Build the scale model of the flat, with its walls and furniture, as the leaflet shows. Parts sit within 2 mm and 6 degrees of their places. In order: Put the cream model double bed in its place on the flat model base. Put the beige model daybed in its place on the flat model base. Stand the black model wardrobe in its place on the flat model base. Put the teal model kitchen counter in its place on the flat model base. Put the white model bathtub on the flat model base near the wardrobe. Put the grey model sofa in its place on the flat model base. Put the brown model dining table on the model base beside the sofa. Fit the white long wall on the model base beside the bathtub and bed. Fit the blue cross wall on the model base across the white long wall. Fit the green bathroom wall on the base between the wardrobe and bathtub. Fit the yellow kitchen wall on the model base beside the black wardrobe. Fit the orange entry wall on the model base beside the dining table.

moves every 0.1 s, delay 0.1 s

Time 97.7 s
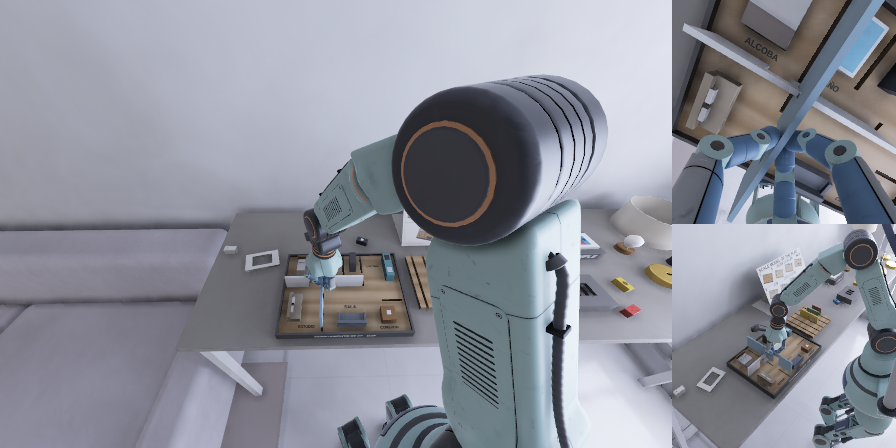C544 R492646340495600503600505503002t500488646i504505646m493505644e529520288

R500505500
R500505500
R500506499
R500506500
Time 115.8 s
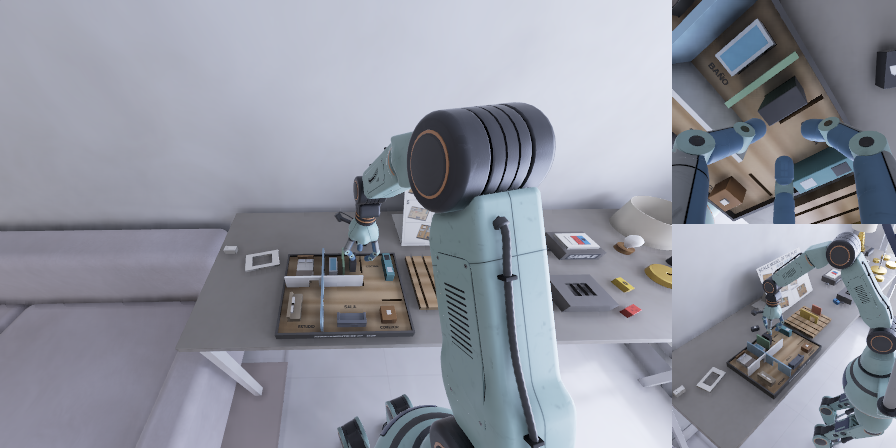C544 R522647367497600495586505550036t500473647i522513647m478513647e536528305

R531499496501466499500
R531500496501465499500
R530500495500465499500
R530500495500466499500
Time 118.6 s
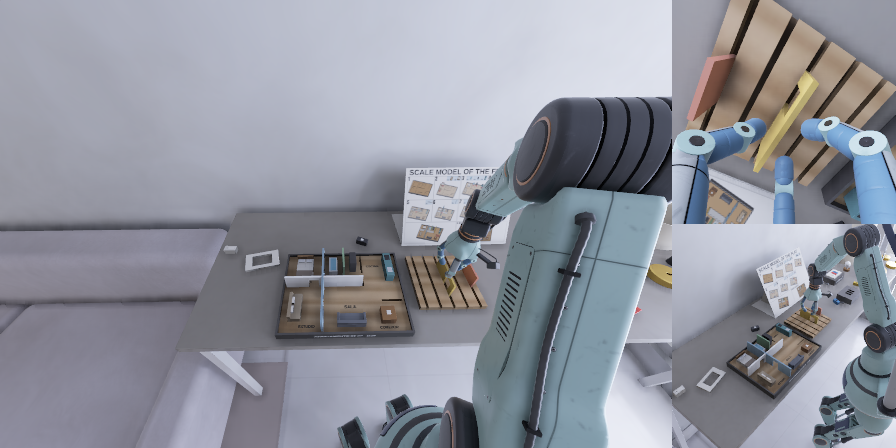C544 R592650357501600501400501497036t500473647i522513647m478513647e564526302

R498512502499500501500
R499513501t500506500i495497500m505497500
R500511501t500506500i495497500m505497500
R500506500t500506500i495497500m505497500
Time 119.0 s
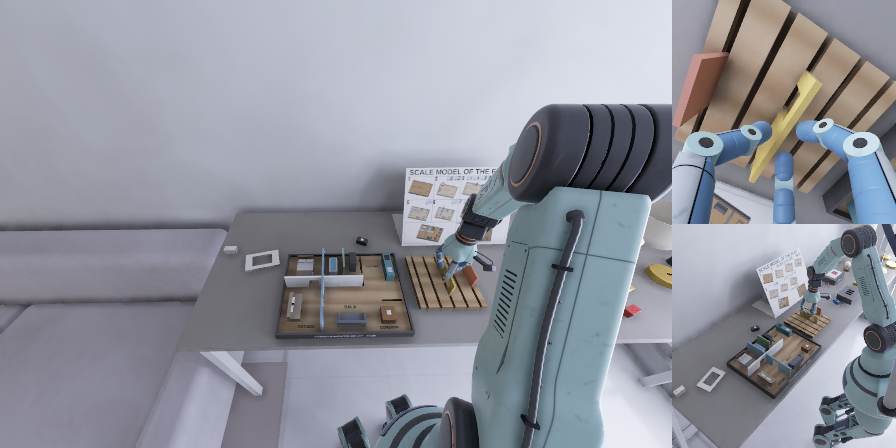C544 R591655358500600500400500497025t500480647i518510647m483510647e564528304

Rt500506500i495497500m505497500
Rt500506500i495497500m505497500
Rt500506500i495497500m505497500
Rt500502499i495497499m505497499
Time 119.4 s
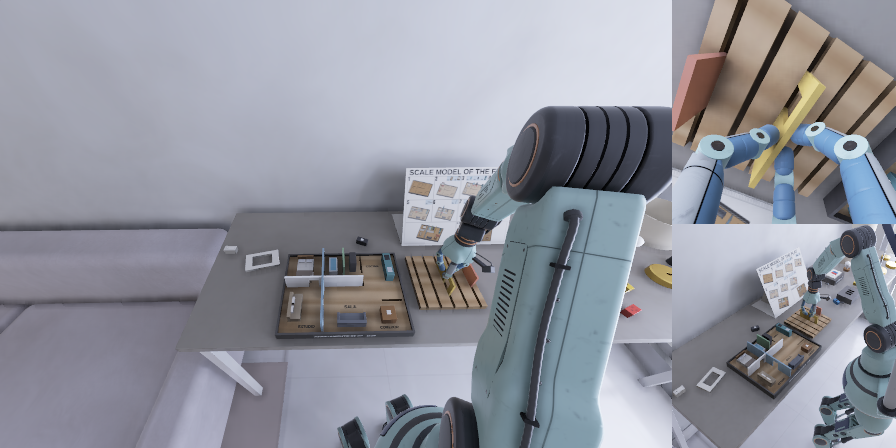C544 R591656358500600500400500497012t500487647i512507647m488507647e565528305

R500501500t500500499i494496499m501499499
Ri494496499
Rt500505498i497498498m504497498
Rt500510496i492494494m510493495
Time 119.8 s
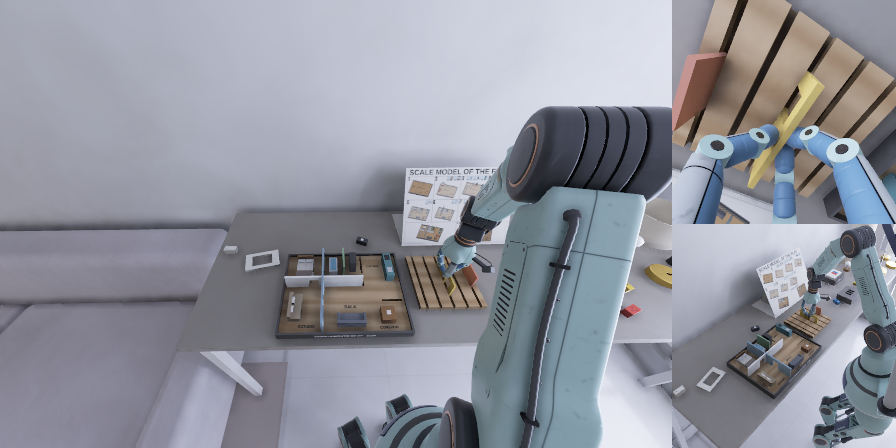C544 R591656358500600500400500497007t500486647i507506647m490506647e565529306

Rt500514493i487491490m516490491
Rt500515492i486490489m515490490
Rm513490491
Ri487490491
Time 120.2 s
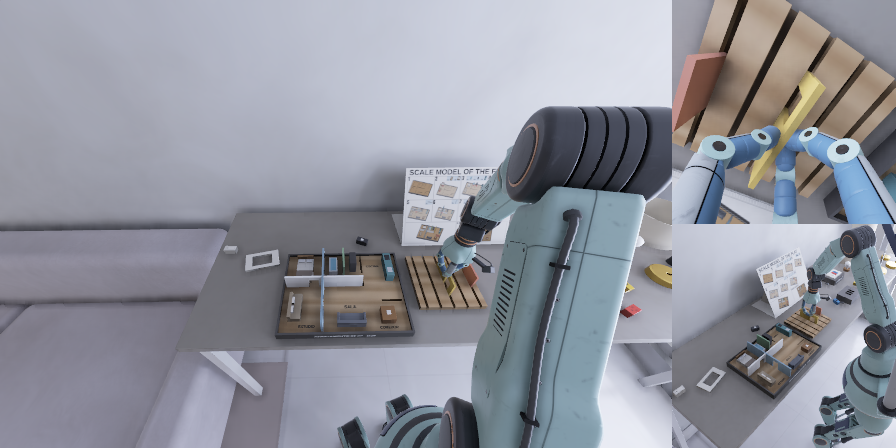C544 R591656358500600500400500497002t500488647i506505645m494505646e565529306

Rt500514493i488490491
R500498500
R500490500
R499480500
R491471501
R481467502i487491491m514490490
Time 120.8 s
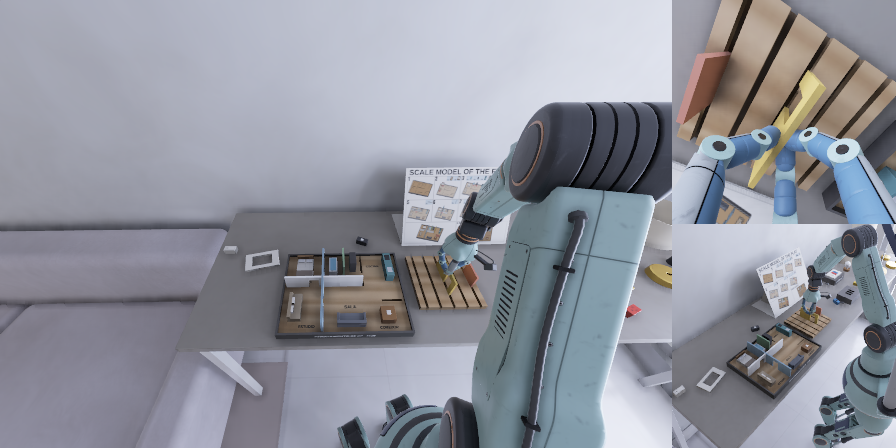C544 R591651358500600500400500497002t500488647i506505645m494505646e564527303

R467472504
R456481505
R451488506
R449493506
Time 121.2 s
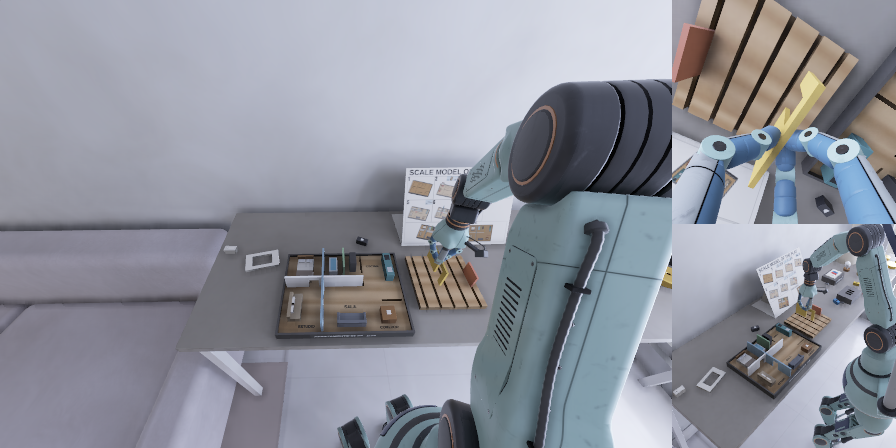C544 R578640359500600500400500497002t500488647i506505645m494505646e556521296

R448497505501500501500
R449499506
R449501506
R449503506
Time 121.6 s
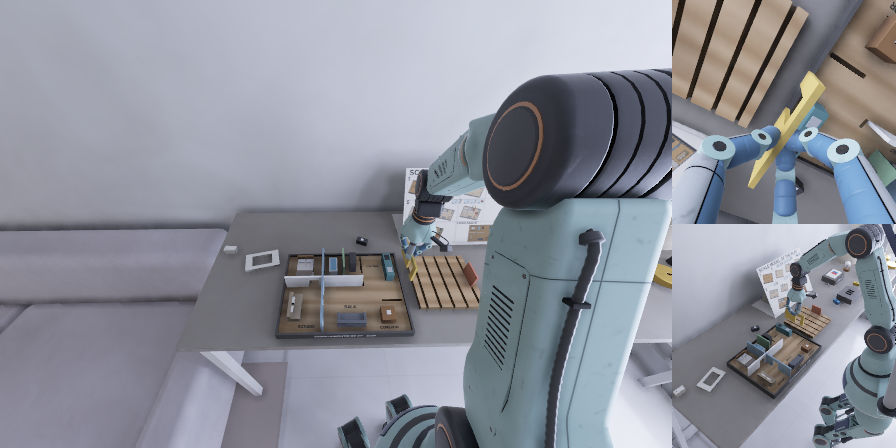C544 R556638362500600501400500497002t500488647i506505645m494505646e548520294

R449506506
R451510506
R458516505
R468520504
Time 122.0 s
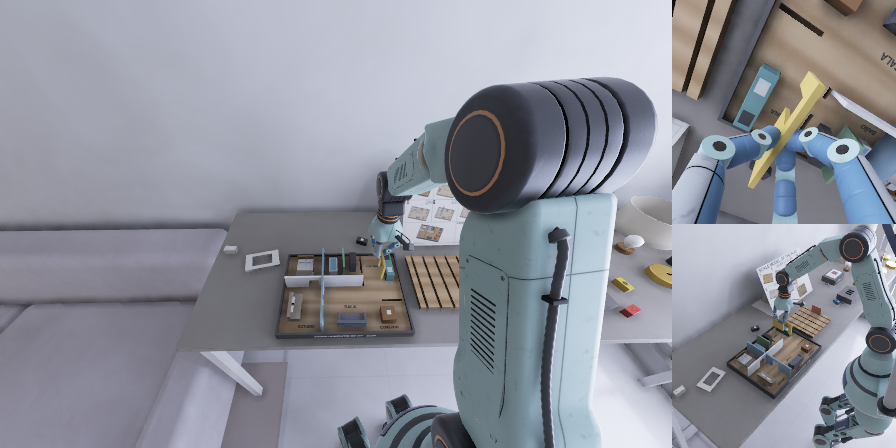C544 R533640364500600500400500497002t500488647i506505645m494505646e541522297

R482521502
R493517500
R499510500
R500503500
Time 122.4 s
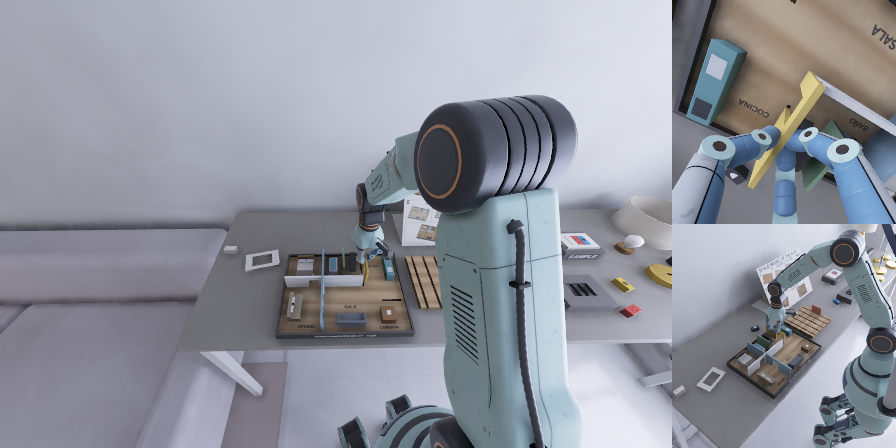C544 R524649365500600500400500497002t500488647i506505645m494505646e537526302

hold
hold
R499504501499500501500
R497508502498500502500
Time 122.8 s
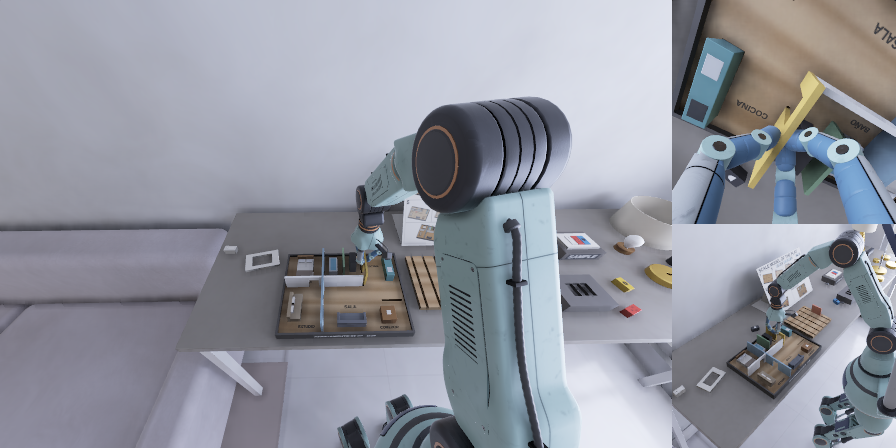C544 R524650365500600500400500497002t500488647i506505645m494505646e537527303

R498508501
hold
R501502500
hold
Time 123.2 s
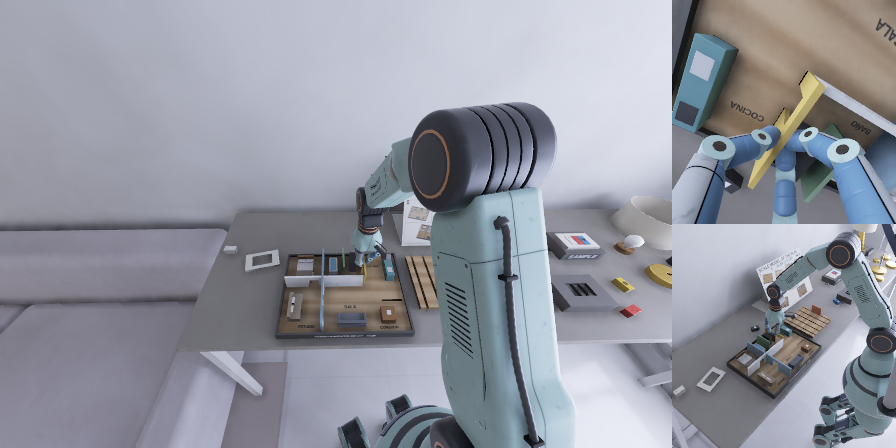C544 R523652365498600499400498497002t500488647i506505645m494505646e536528305

R501501502
R500501502
R498502500501500497500
R496502498502500495500
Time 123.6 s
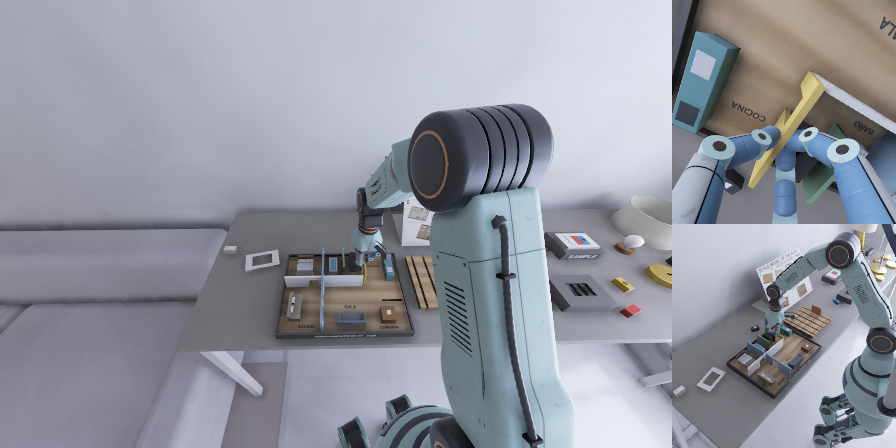C544 R523653366499600499400499497002t500488647i506505645m494505646e536529306

R497503498502500496500
R498504499502500498500
R499503499501500499500
hold
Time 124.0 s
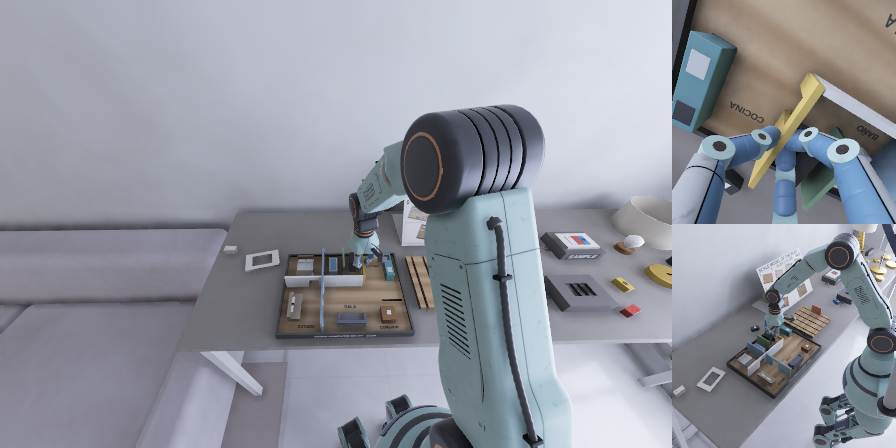C544 R522655365504600502400504497002t500488647i506505645m494505646e535529305

hold
Rt500511495i490493493m510493493
R500500500t500504498i497497498m504497498
Rt500499500i501501500m499500500
Rt500497500i503501500m497501500
Rt500497500i503502500m497502500
hold
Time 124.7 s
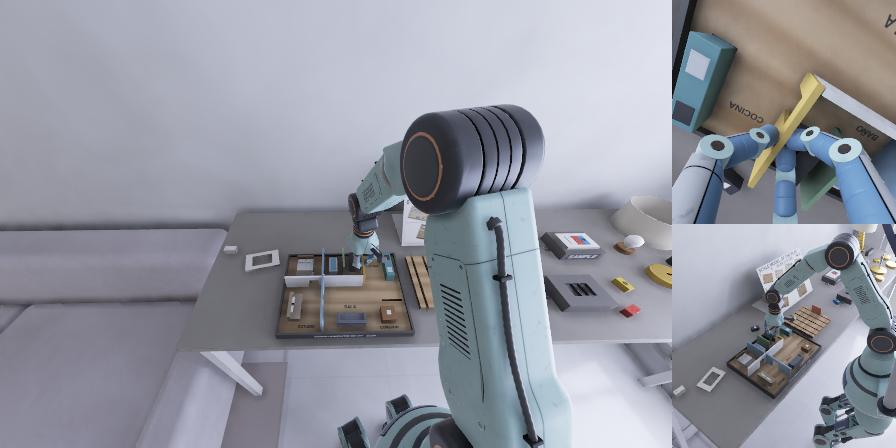C544 R522654365504600502400504497006t500486647i507506646m493506646e534529305

R500498500t500495499i505503500m494503500
R500490500t500489500i512506501m487506501
R503482500i512505501
R519483498t500494500m491504501
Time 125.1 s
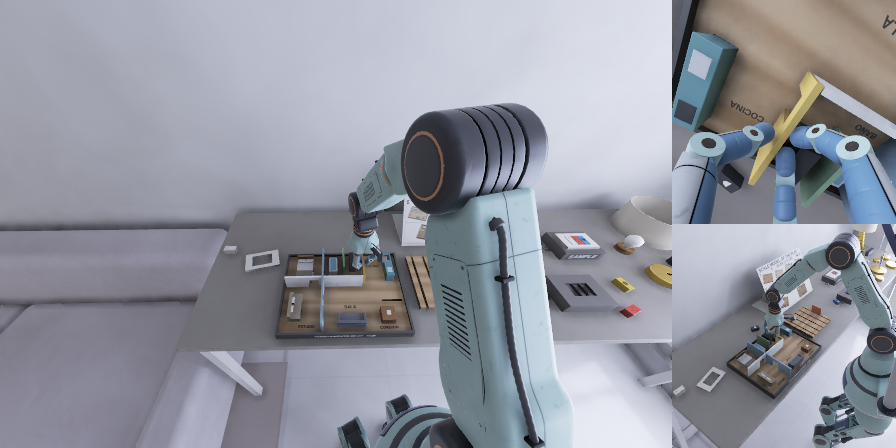C544 R522653365504600502400504497020t500480647i513510646m486509646e535528304

R536487497i505502500
R547493496
R552496496499500500500
R553498496
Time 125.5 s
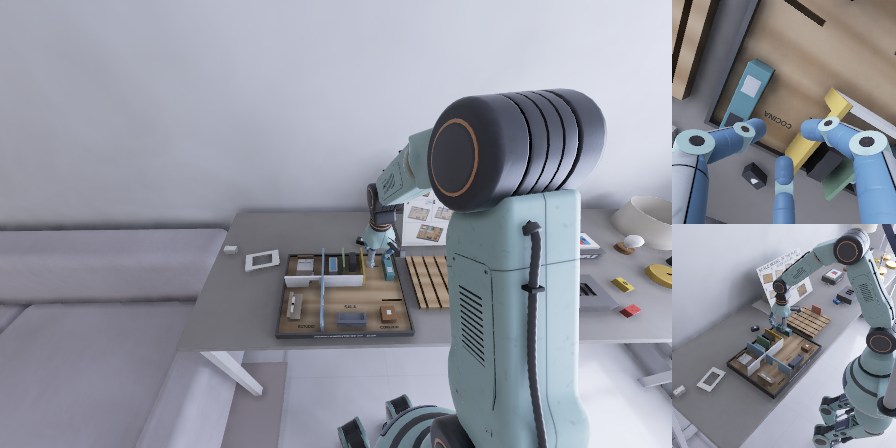C544 R536647364503600502400503497036t500474647i522513646m478513647e541524300

R553499495499500500500
R553500495
R554500495500501500500
R552500496500501500500
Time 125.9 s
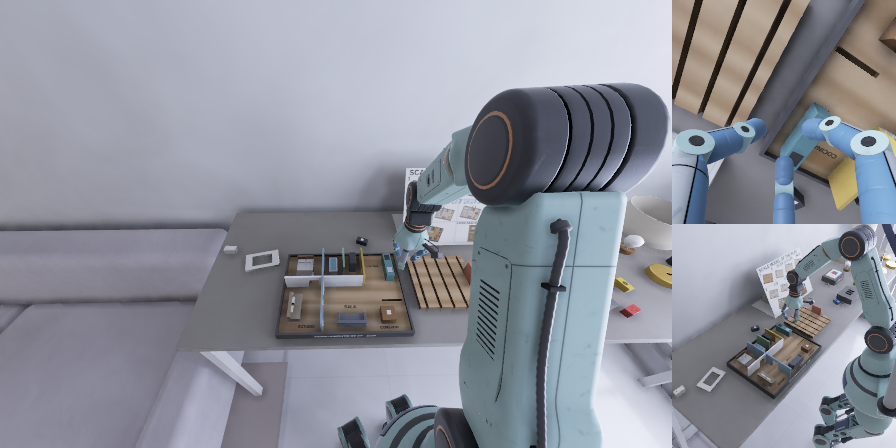C544 R559646362502600501400502497037t500474647i523514646m478513647e549523299

R553500496
R552501496499500500500
R552501495
R553501495500500500500
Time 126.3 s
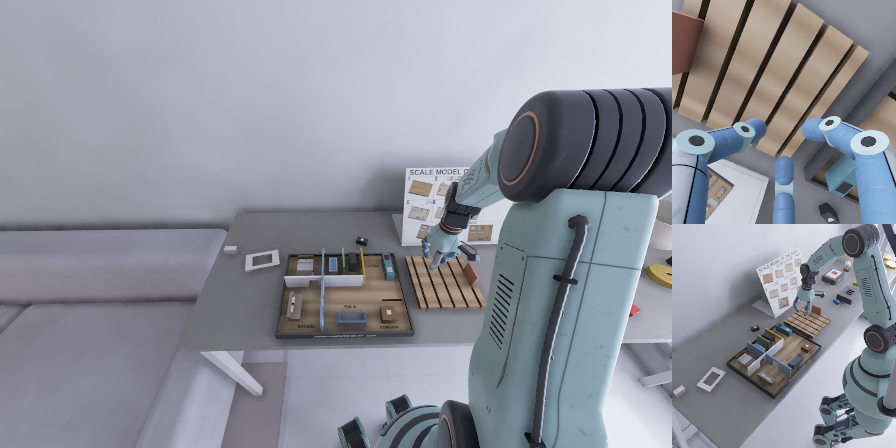C544 R582646360501600500400501498037t500474647i523514646m478513647e559524301

R552501495
R548502496
R541504497499500500500
R527507498
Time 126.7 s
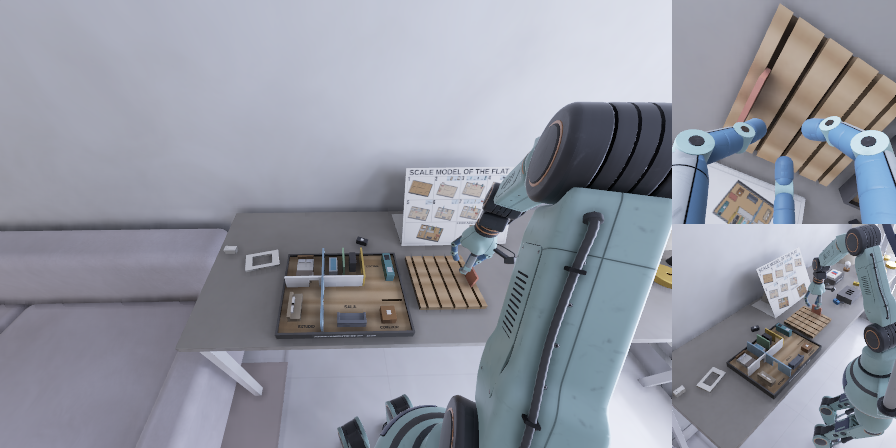C544 R605647359500600500400500498037t500474647i523514646m478513647e569527303

R515509499
R506506499
R501502500
hold
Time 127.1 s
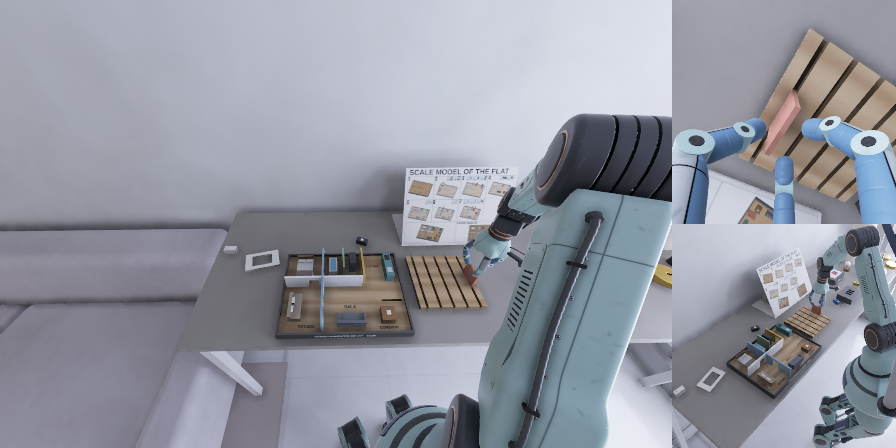C544 R613650358500600499400500498037t500474647i523514646m478513647e574530305

hold
R499507501501500500500t500505500i496498500m505497500
R498514501
R498515501t500505500i496498500m505497500
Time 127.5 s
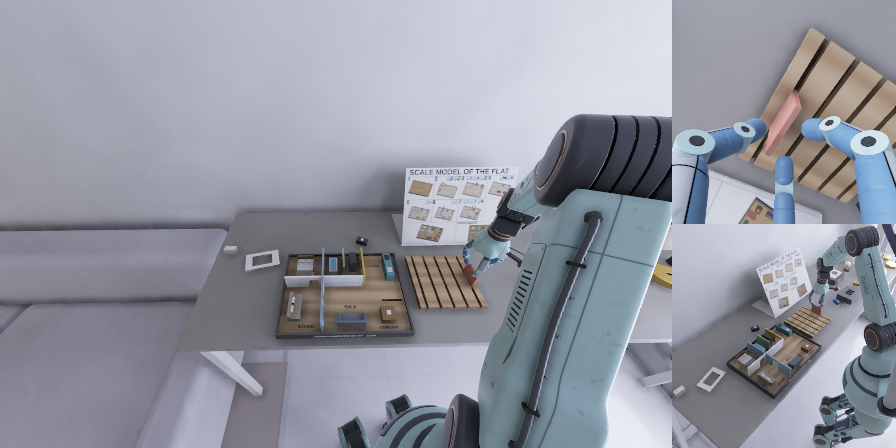C544 R613651358500600500400500498035t500475647i522513646m478513647e574531305

R500513501t500505500i496497500m505497499
R500507500t500505500m505497500
R500502500t500505500i496497500m505497500
Rt500505500i496498500m504497500
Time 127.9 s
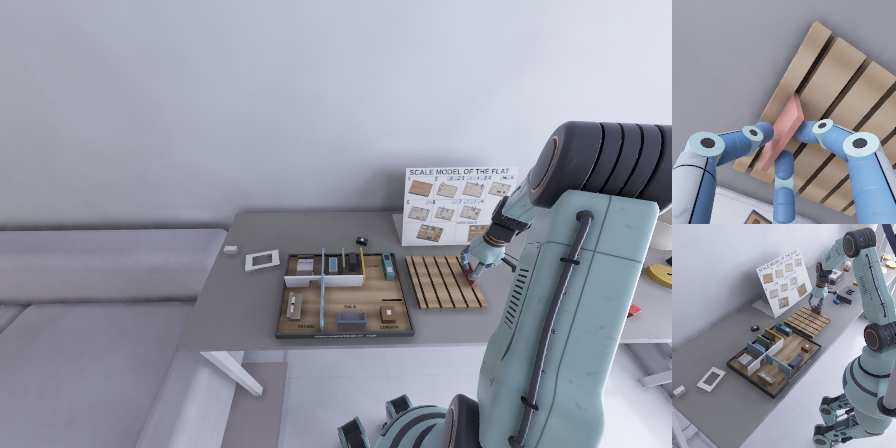C544 R612656358500600500400500498022t500482647i517510646m485509647e575533307

Rt500505500i496498500m505497500
Rt500505500i496498500m505497500
Ri496497500m503498500
Rt500500499i496497500m500499499
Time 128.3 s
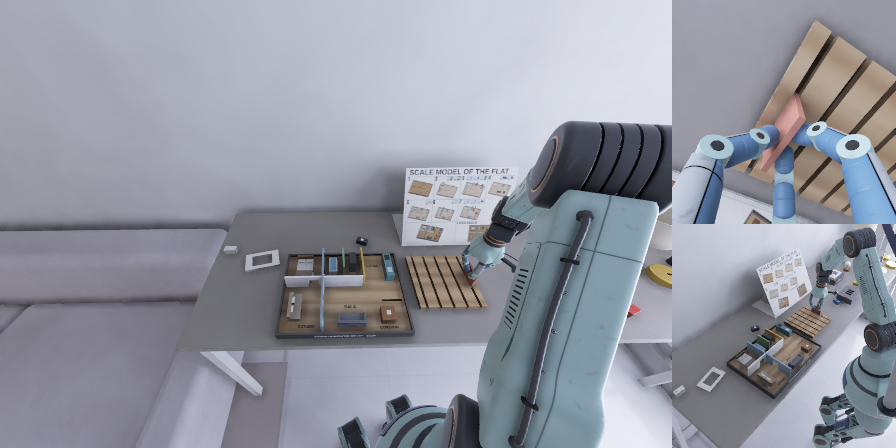C544 R612656358500600500400500498011t500487647i513508647m490507647e575533308

Ri495497500
Rt500500499i495497499
Ri495497500
Rt500505498i495496497m506496497
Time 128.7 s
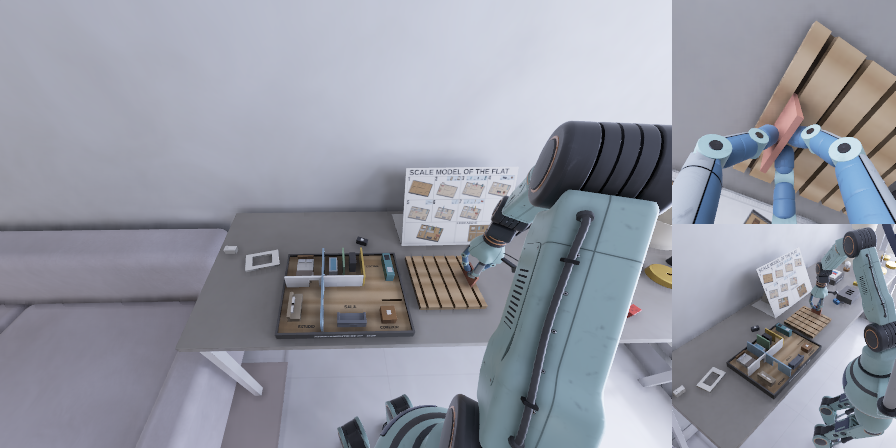C544 R612656358500600500400500498009t500486647i509506647m490506647e575533308

Rt500510495i490493493m512493493
Rt500515493i487491489m516490490
Rt500514493m513491492
R500498500i488491491m511491492
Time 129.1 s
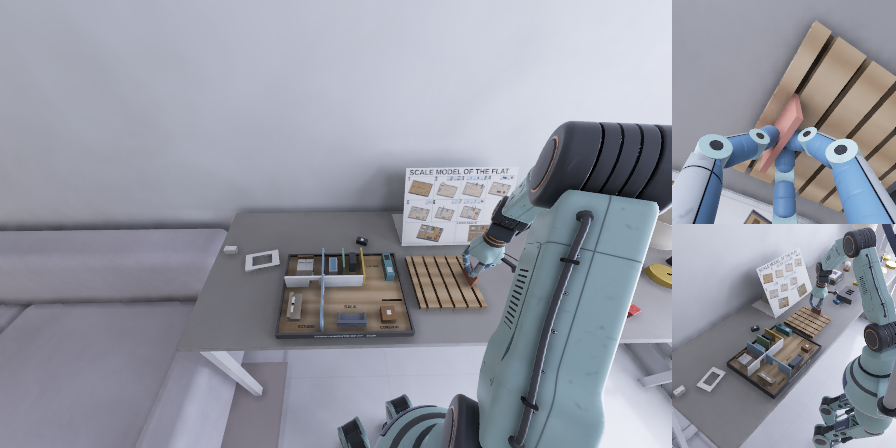C544 R612656358500600500400500498003t500487646i506505646m494505645e575533308

R500491500
R498482499500501500500
R488476496500509500500
R475476493500519500500i487491491m513491492
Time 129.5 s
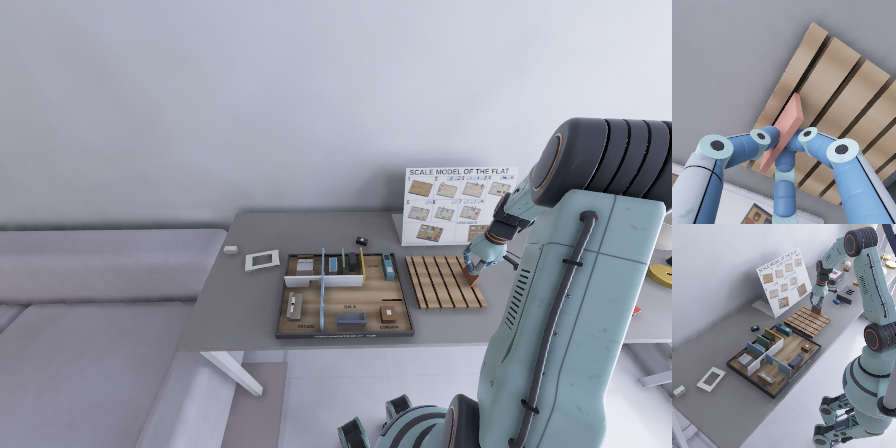C544 R612652358500600500400500499002t500488646i506505645m494505645e574531306

R464482490500526499500
R456488488500530500500
R453494487500530500500
R452497487500531500500
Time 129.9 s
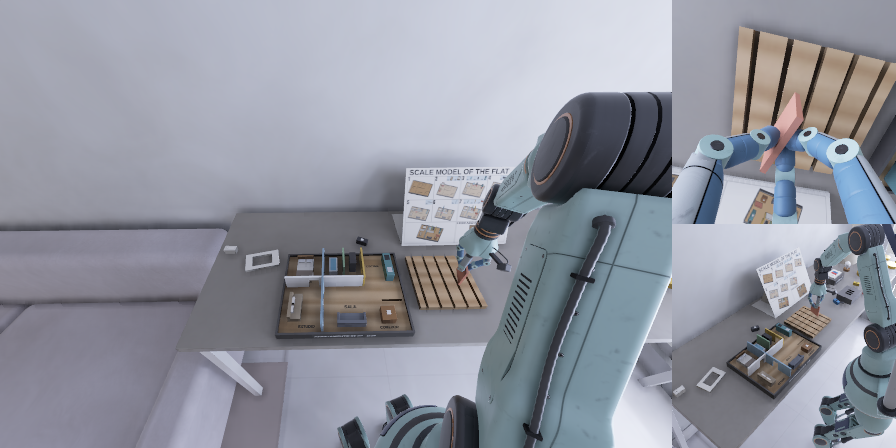C544 R598644354501600500406501534002t500488646i506505645m494505645e564523298

R453498487500532500500
R453499487500531500500
R453500487500531500500
R452501487500532501500
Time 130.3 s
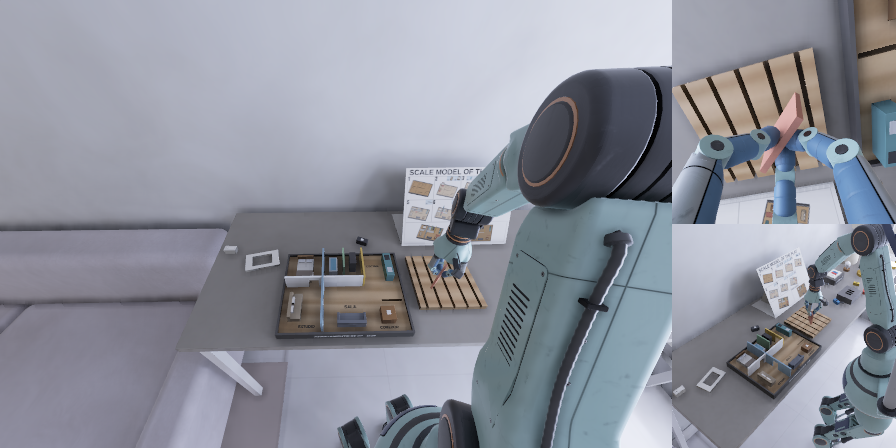C544 R577643348503600500432502573002t500488646i506505645m494505645e554518291

R452503487500532501500
R454505487500531501500
R458507489499529501500
R465510491499525501500
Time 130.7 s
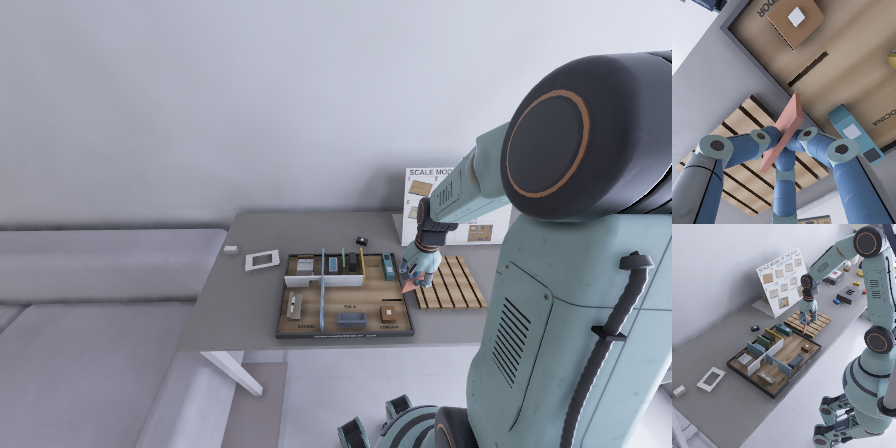C544 R556645342503600498473502596002t500488646i506505645m494505645e547516286

R478513494500516501500
R489513497500507501500
R496508499
hold
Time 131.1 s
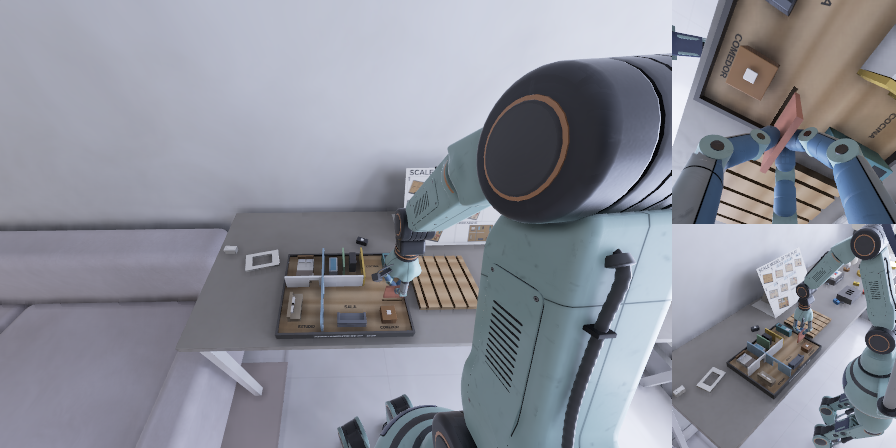C544 R546649339502600497498503600002t500488646i506505645m494505645e544517288

R500501500500500500500
hold
hold
R502504499502500503500
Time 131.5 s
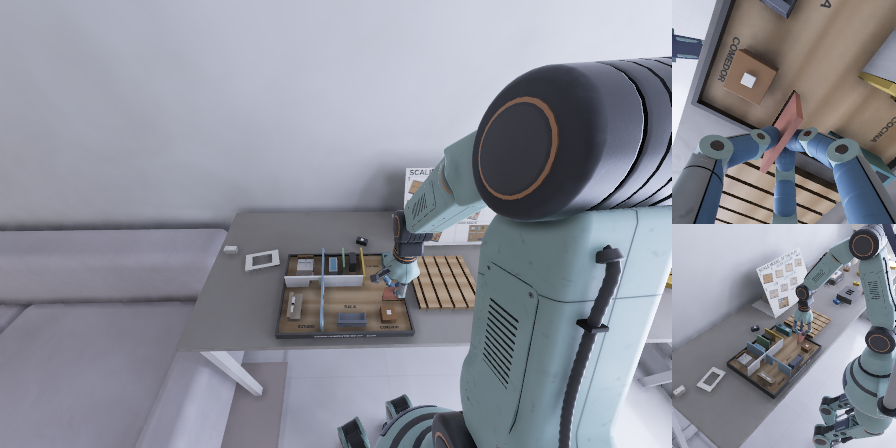C544 R545650339502600497498503600002t500488646i506505645m494505645e544517289

R504508498504501505500
R503507498503501503500
R501503499
R500502499
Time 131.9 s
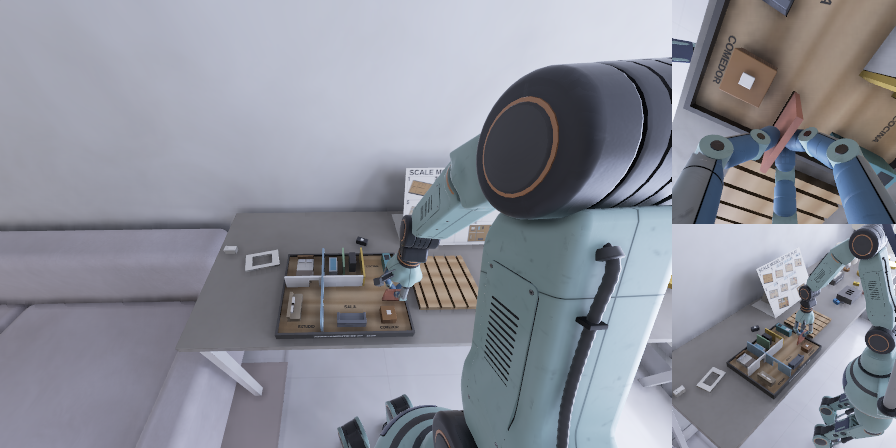C544 R546653338498600501499499600002t500488646i506505645m494505645e545517290

R501501499
R502501499
R501502500t500512494m512491491
R499502502498500498500
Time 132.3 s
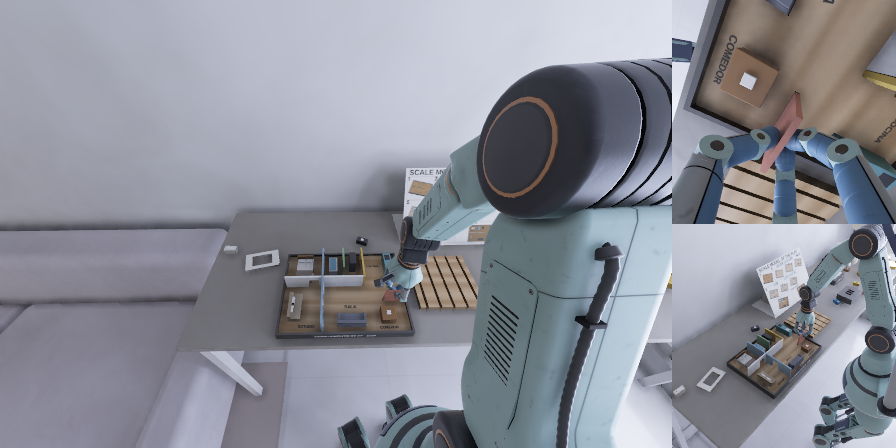C544 R547653338498600501499499600002t500488646i506505645m494505645e545518290

R497503504496500496500
R497504503496500497500
R498504502497500498500
R500503501
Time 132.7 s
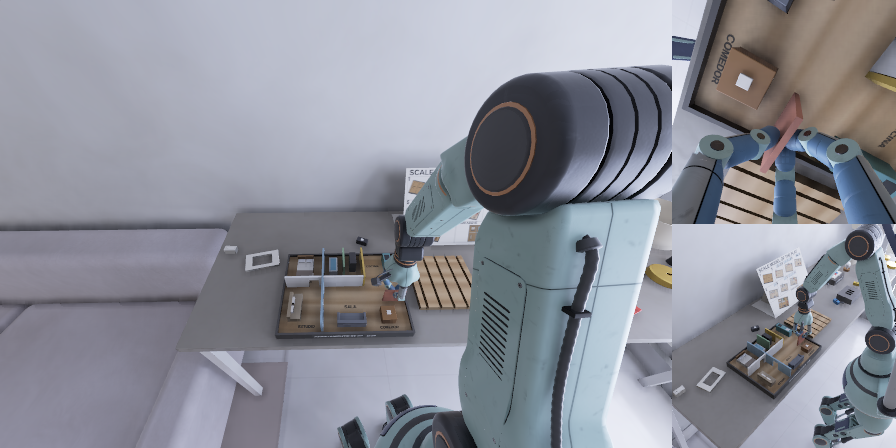C544 R546655339502600496499504600002t500488646i506504645m495505645e545519293

hold
R500500500
hold
Rt500509495i490493493m509494493
Rt500503499i496498498m503498498
R500500500t500499500i501500500m499500500
Rt500497500i503501500m498501500
R500500500m498501500
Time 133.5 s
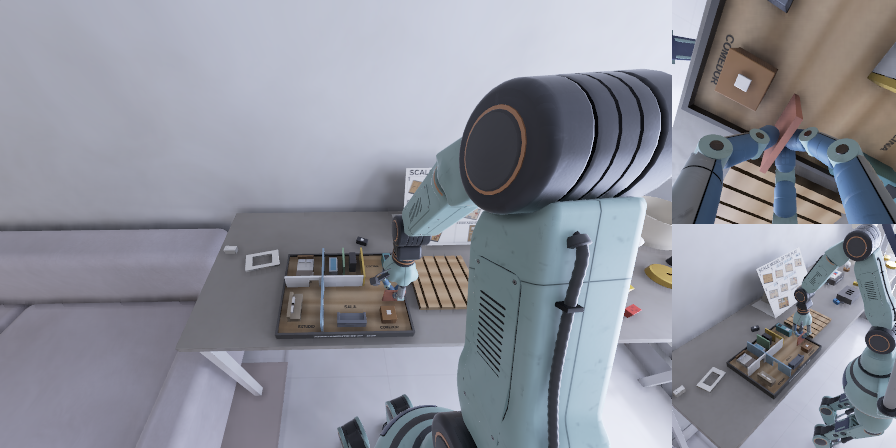C544 R546655339502600495499505600004t500486647i506505646m493505645e544520294

hold
hold
R500489500t500495500i507504500m493503500
R500477500t500482500i518510501m482509501
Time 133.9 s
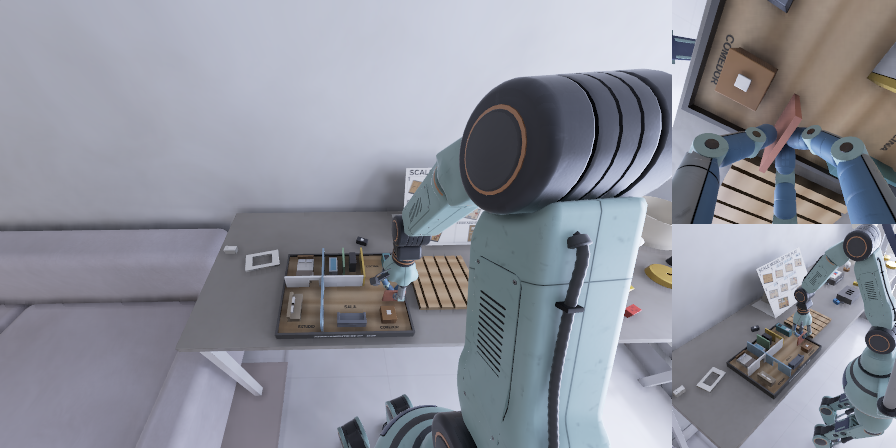C544 R546655339502600495499505600009t500484646i509506646m492506645e544520294

R500465499t500474500i528515501m472515501
R500457499501500500500t500473500i528515501m472516501
R501453498502500501500i519511500
R501454497502500502500m490506500
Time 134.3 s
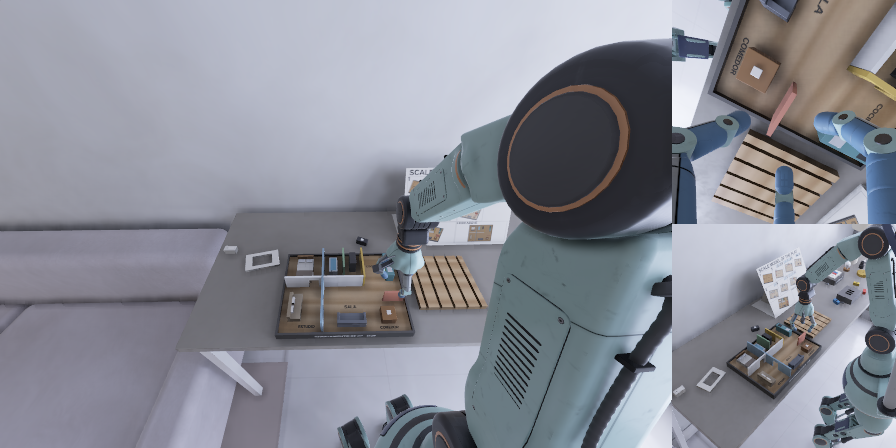C544 R546638339502600497499503600071t500455647i537521647m464521647e545514282

R500461496502500501500t500497500
R500471495502500501500
R500485497m499500500
hold
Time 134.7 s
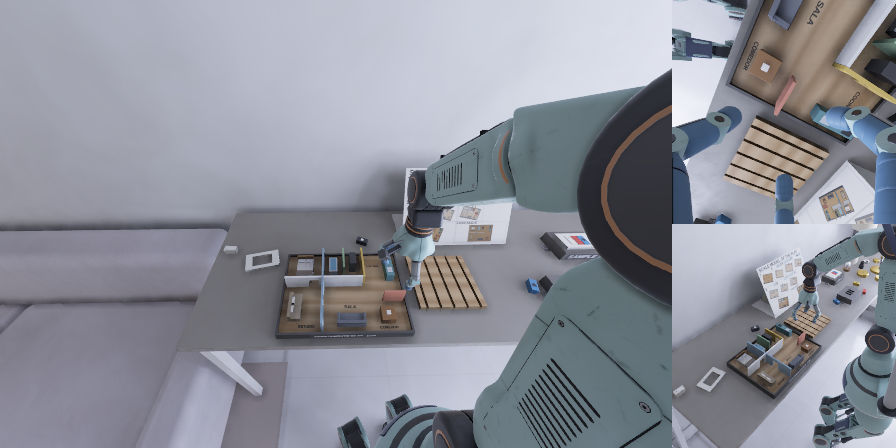C544 R546623337500600500499500600083t500450647i543525647m457525646e546510267

hold
hold
hold
hold
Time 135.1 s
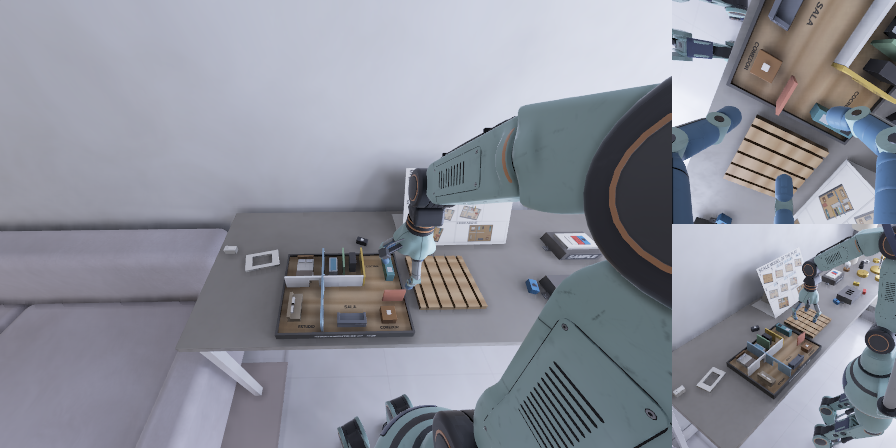C544 R546623337500600500499500600083t500450647i543525647m457525646e546509266

hold
hold
hold
hold
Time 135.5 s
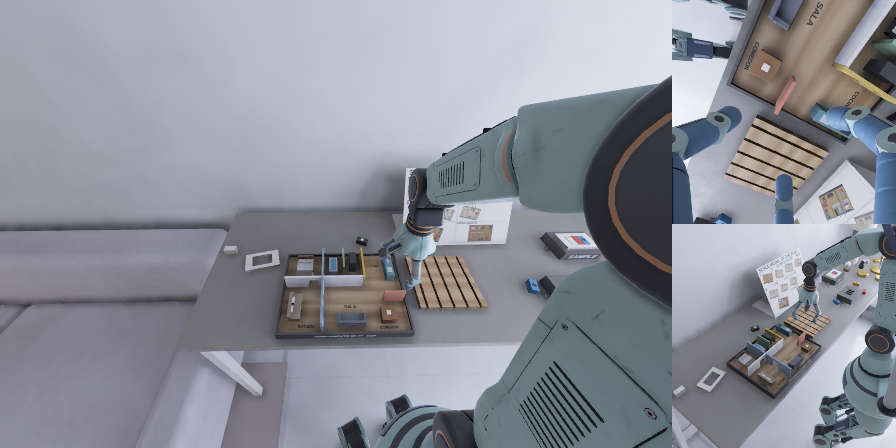C544 R546623337500600500499500600083t500450647i543525647m457525646e546509266

hold
hold
hold
hold
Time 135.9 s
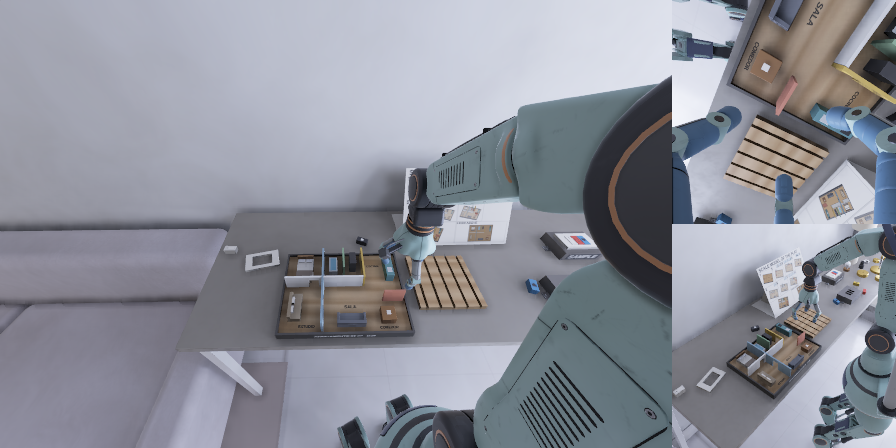C544 R546623337500600500499500600083t500450647i543525647m457525646e546509266

hold
hold
hold
hold
